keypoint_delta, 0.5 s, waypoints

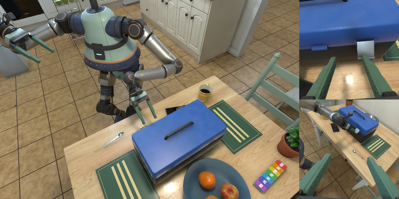R -493 407 615, 77 59 -25, -25 -9 -96, 80. L -42 705 451, 39 66 -64, -86 1 -51, 56. Camera 841, -4 77 64, 100 6 0

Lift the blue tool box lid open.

R500500500500500500500500500 L551564552529368450529368450
